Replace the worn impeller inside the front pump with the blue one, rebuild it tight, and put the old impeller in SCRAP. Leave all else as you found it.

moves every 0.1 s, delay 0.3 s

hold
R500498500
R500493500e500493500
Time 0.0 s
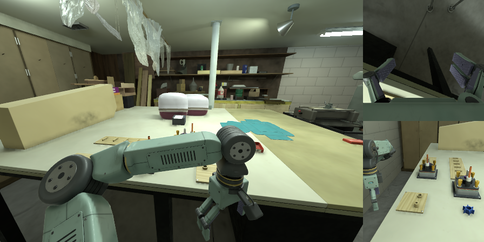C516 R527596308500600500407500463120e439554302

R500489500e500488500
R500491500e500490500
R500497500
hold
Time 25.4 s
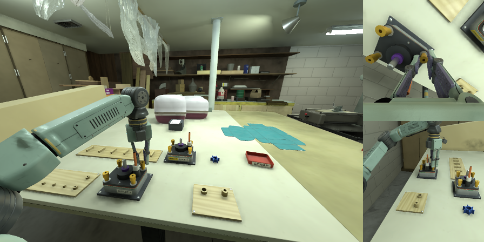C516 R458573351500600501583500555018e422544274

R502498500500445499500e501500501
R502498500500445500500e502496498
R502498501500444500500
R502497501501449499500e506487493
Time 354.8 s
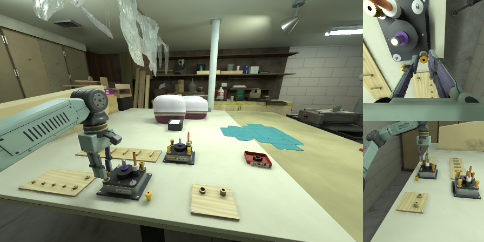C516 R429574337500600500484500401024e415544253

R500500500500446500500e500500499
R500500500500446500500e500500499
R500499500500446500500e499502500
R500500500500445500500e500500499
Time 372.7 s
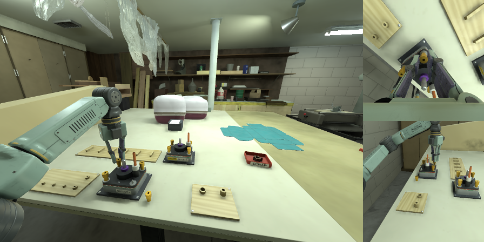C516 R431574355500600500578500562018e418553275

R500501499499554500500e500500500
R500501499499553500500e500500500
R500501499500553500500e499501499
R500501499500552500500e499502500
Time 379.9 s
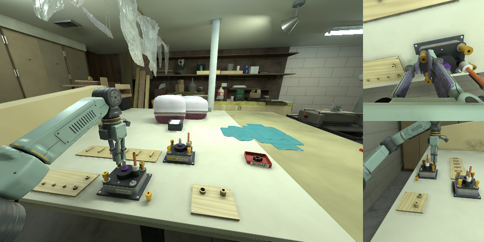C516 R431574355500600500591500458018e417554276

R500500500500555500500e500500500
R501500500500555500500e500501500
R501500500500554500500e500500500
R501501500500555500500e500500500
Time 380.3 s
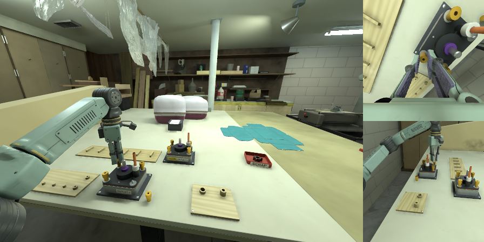C516 R431574355500600500530500405018e418553276

R501501499500554500500e500500499
R501500499500554500500e500501500
R501500499500555500500e499502500
R501500499500555500500e499500500
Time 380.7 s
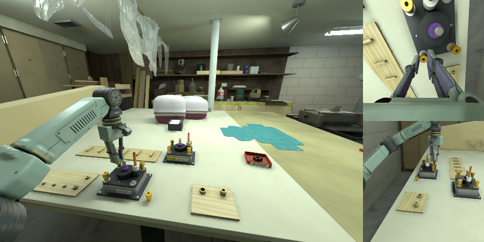C516 R432574355500600500450500413018e418553276

R501500499500551500500e500499499
R501500499500533500500
hold
hold
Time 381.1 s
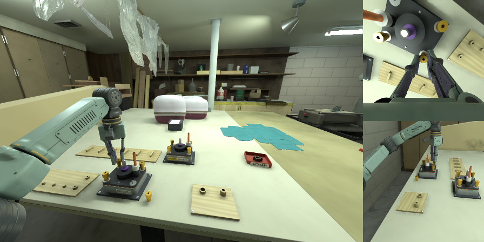C516 R432574355500600500403500477018e417554276

hold
R500500500500500500500
hold
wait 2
R500500500500499500510
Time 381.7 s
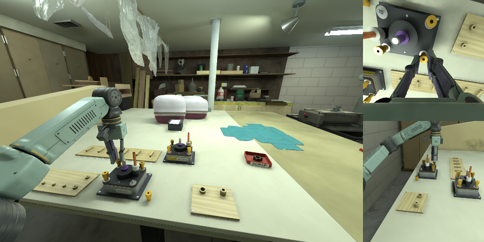C516 R432574355500600501400500496018e417554276

R500500499500494500505
R500500499499475500500
R500500500499456500500
R500500501500448500500
R500500500501447500500
R500500500500446500500
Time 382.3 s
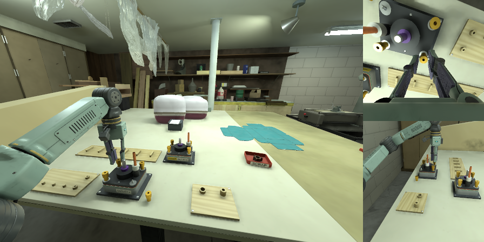C516 R432574355500600500402500479023e418553275

R500500500500445500500e506485493
R500500500500446500500
R500499500500446500500
R500500500500446500500e501498498
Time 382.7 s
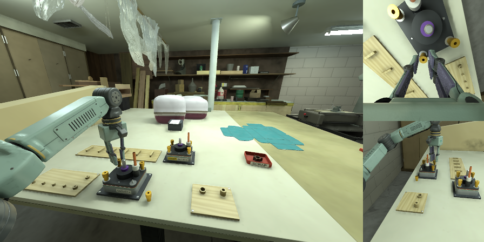C516 R432574355500600500447500415023e419548273

R500500500500446500500e499502499
R500500500500446500500e498503500
R500500500500446500500
R500500500500447500500e499501499
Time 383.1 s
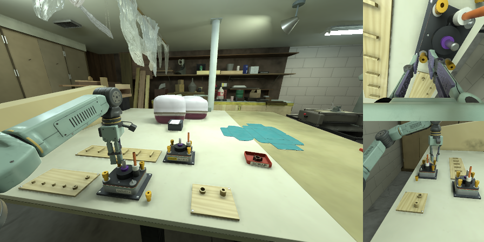C516 R432574355500600500526500403023e421544271

R500500500500446500500
R500501500500447500500e499502500
R500500500500446500500e500501500
R500500500500447500500e499503501
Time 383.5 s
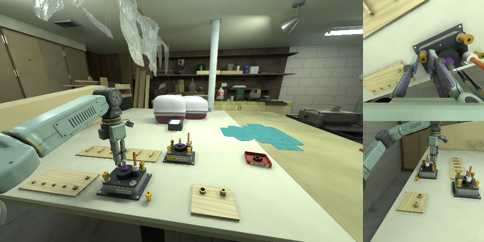C516 R432574355500600500589500454023e421544271

R500499500500445500500
R500500500500446500500e500500500
R500500500500446500500e499501500
R500501500500447500500e499502501
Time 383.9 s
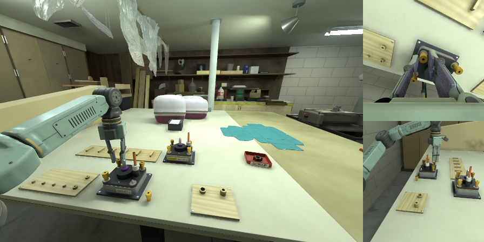C516 R432574355500600500594500533023e421544271

R500500500500446500500e500501500
R500500500500446500500e501498499
R500500500500445500500e500499500
R500500500500446500500e500500500
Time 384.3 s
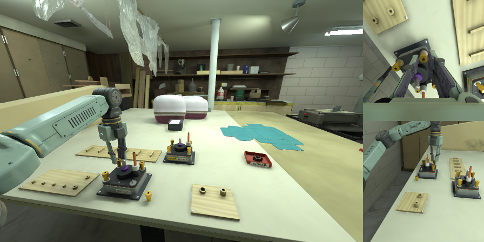C516 R432574355500600500540500592023e421544271

R500500500500447500500e499502501
R500500500500446500500
R500500500500449499491
R500499500500467500500
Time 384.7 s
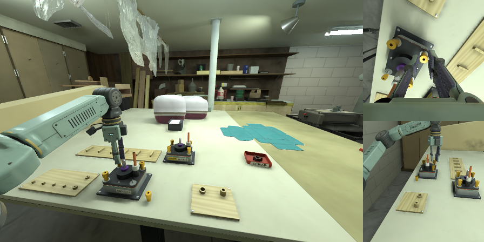C516 R432574355500600500460500592023e421544271

R500499500500489500500
R500500500500519500500
R500500499500543500500
R500500499500553500494
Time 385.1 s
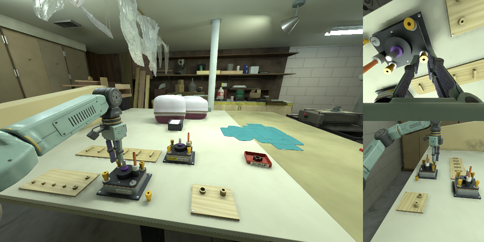C516 R432574355500600500411500546018e422542270

R500500500500555500500e493516507
R500500500500555500500
R500500500500555500500
R500500500500555500500
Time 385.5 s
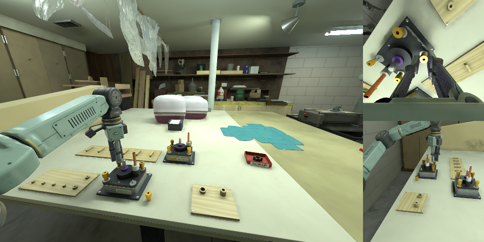C516 R432574355500600500445500583018e421545271

R500500500500554500500
R500500500500555500500
R500500500500554500500
R500500500500555500500e499503502
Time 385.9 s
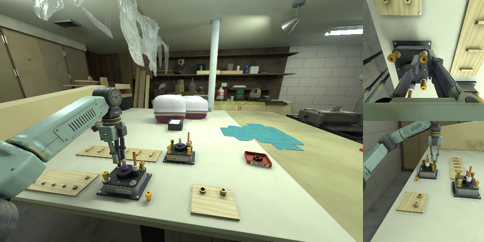C516 R431574355500600500524500597017e418551274

R500500500500554500500e500499499
R500500500500555500500e500500500
R501500500500554500500e500500500
R501500500500555500500e501498501
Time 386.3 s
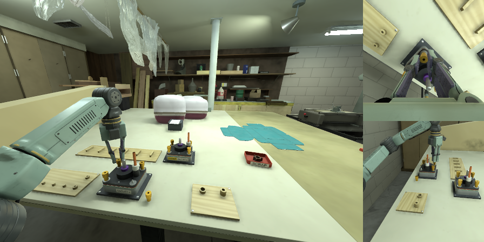C516 R431574355500600500588500548017e417554276

R501500500500555500500e501499500
R501500500500555500500e500500500
R501500499500555500500e500500500
R501500499500555500500e500500500
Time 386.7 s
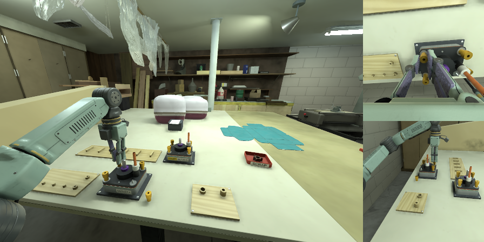C516 R431574355500600500595500468017e418554276

R501500499500555500500e500500500
R501500499500554500500e500500500
R501500499500554501500e500500500
R501500499500555500500e500500500
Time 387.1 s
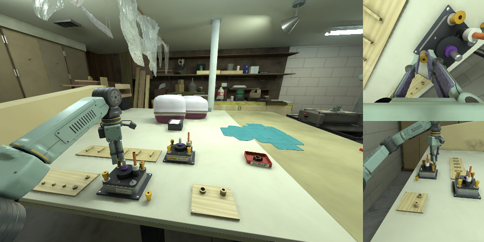C516 R431574355500600500540500408017e418553276

R500500499500554500500e499500500
R500500499500554500500e499501500
R500500499500555500500e500500500
R500500499500554500500e500499500
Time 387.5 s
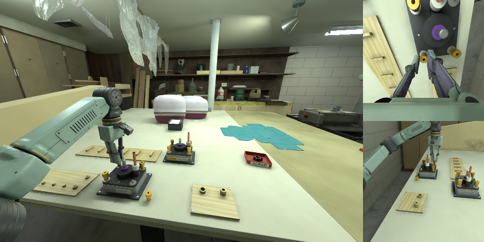C516 R432574355500600500459500409017e418553276

R500500499500551500500e500500500
R500500499500531500500
R500500499500511500500
hold
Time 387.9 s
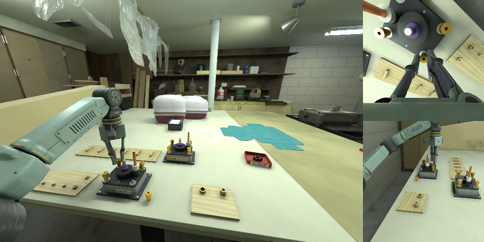C516 R432574355500600500405500469017e417554276

hold
R500500500500498500510
R500500500500494500506
R500500500500475500500
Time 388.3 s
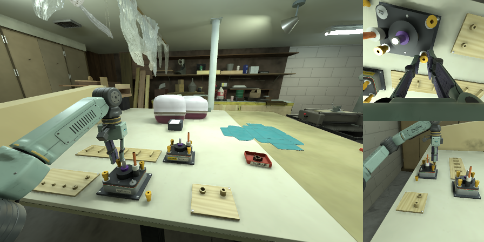C516 R432574355500600500400500496017e417554276

R500500500500456500500
R500500500500448500500
R500500500500446500500
R499500500500446500500e505486493
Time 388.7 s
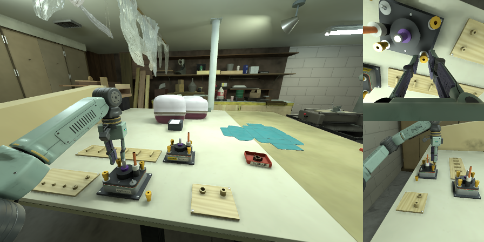C516 R432574355500600500402500479024e418553275

R500500500500445500500
R500500499500446499500
R500500500500446499500
R500499500500446500500e502496499
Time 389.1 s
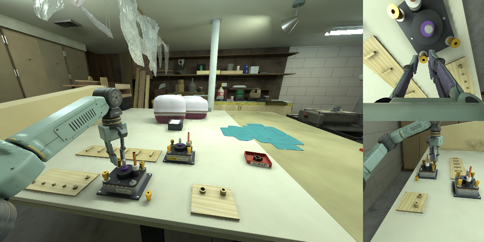C516 R432574355500600500447500415024e419548273

R500499500500446500500e500500500
R500501500500446500500e499502501
R500500500500446500500
R500500500500445500500e500500500
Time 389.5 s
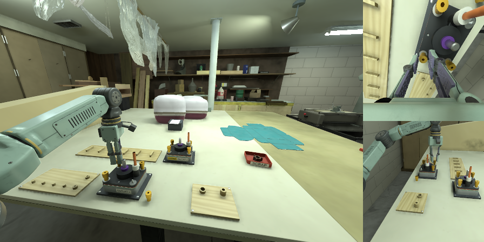C516 R432574355500600500526500403024e421544271

R500500500500446500500
R500501500500447500500e498503501
R500499500500447500500
R500500500500446500500e498503502
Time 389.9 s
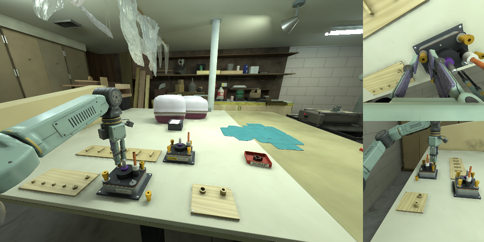C516 R432574355500600500589500454024e421544271

R500500500500445500500
R500501500500447500500e500500500
R500499500500447500500e500501500
R500500500500445500500e499502501
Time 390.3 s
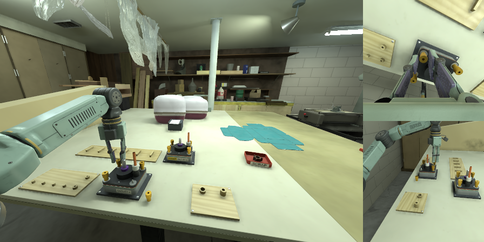C516 R432574355500600500594500534024e421545271

R500500500500445500500e500501500
R500500500500446500500
R500500500500446499500e500500500
R500500500500446500500e498503501
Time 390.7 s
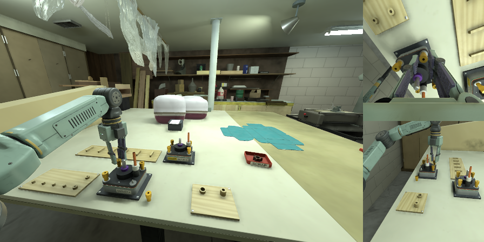C516 R432574355500600500540500592024e421545271

R499501500500446500500e498503501
R500500500500446500500
R500499500500449500490
R500499500500467500500
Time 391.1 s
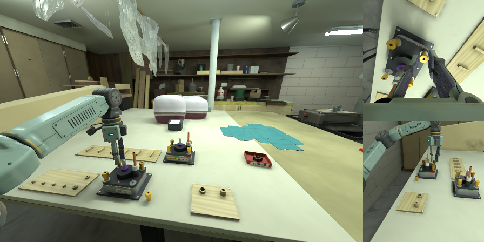C516 R432574355500600500460500592024e421544271

R500500500500489500500
R500501499500519500500
R500500499500543500500
R500500499500553500500e492516507
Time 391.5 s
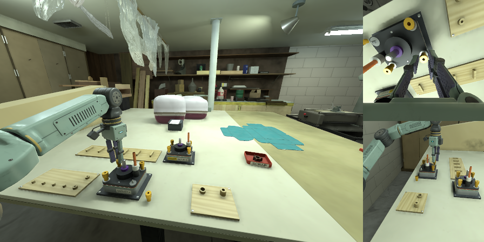C516 R432574355500600500411500546020e422541270

R500500499500556500494
R500500500500556500500
R500500500500555500500
R500500500500555500500
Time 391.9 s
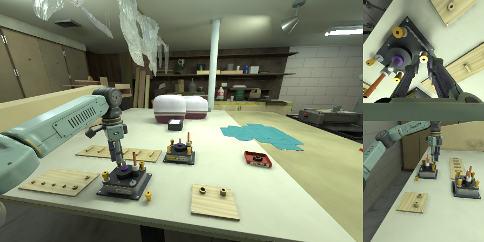C516 R431574355500600500444500583018e420545271

R500500499500555500500
R500500499500555500500
R500500500500554500500
R500500500500554500500e499503502
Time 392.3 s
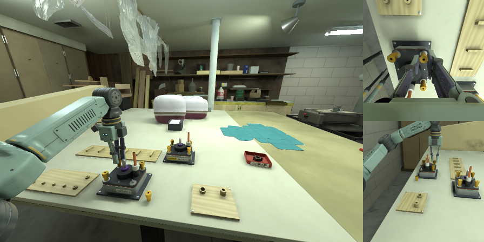C516 R431574355500600500524500597017e418551274

R500500500500556500500e500499500
R500500500500555500500e500499500
R500500500500554500500e500500500
R500500500500555500500e501500500
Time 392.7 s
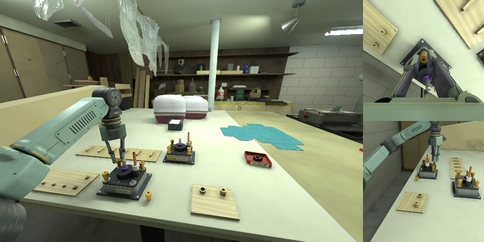C516 R431574355500600500588500548017e417554276

R500500500500555500500e501500500
R501500500500555500500e500500500
R501500500500554500500e500500501
R500500499500555500500e500500500
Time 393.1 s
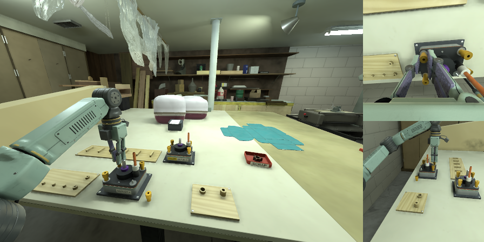C516 R431574355500600500595500468017e417554276

R500500499500556500500e500500499
R500500499500554500500e500499499
R501500499500555500500
R501500499501554500500e499501499
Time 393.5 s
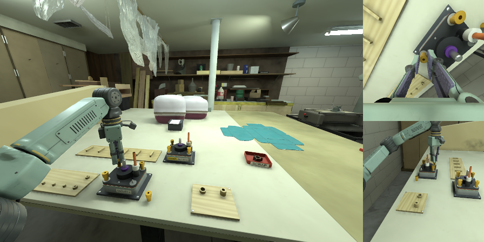C516 R431574355500600500540500408017e418554276

R501500499501554500500e499499498
R500500499500555500500e500499499
R500500499500555500500e500500500
R500500499500555500500e500500500
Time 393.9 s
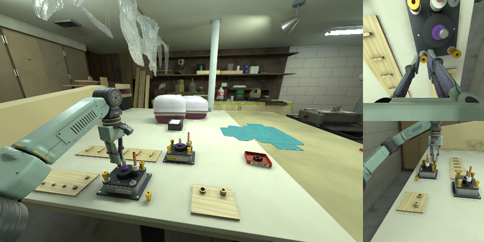C516 R432574355500600500460500408017e418554276

R500500499500551500500e500499501
R500500499500532500500
R500500499500510500500
R500500500500502500500
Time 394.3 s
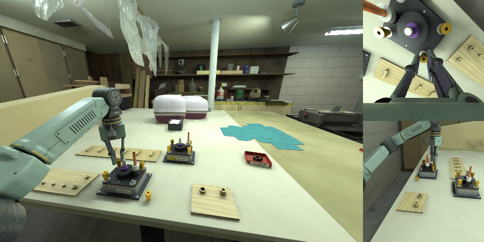C516 R432574355500600500405500467017e417554276

hold
hold
R500500499500498500510
R500500499500494500506
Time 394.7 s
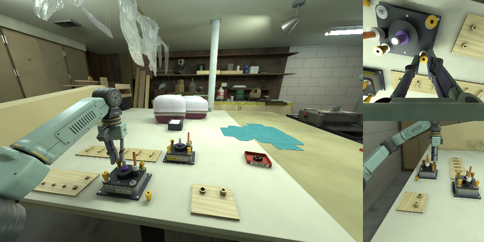C516 R432574355500600500400500496017e417554276

R500500500500477500500
R500500500500459500500
R500500500500451500500
R500500500500450500500
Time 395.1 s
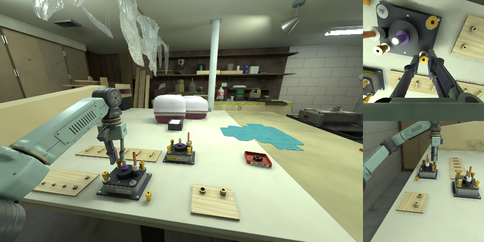C516 R432574355500600500400500492023e417554276

R500500500500450500500
R500500500500453500490e505487494
R500500500500469500500
R500499501500491500500
